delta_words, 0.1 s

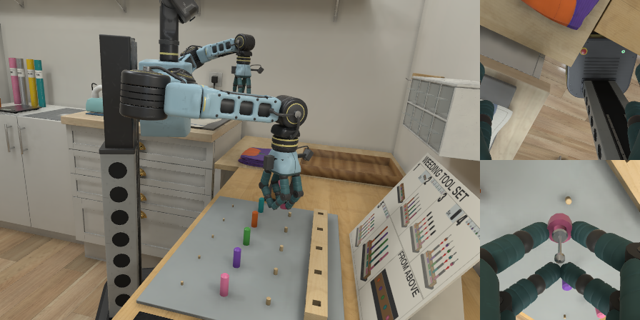R 115 331 746, 1 100 -1, 57 -1 -82, 14, tips 18 -15 130, 19 15 131, -19 7 127, -19 -7 128. L 16 167 1494, 0 100 0, 21 0 -98, 112, tips 19 66 131, 19 -66 131, -19 -66 131, -19 66 131. Base. Camera 466, 2 29 96, 100 -6 0

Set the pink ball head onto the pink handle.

R right 9 up 16 away 84 tipaway 1 ccw 3 close 14t500507497i500488496m500498499r500502499 L right 0 B500500500
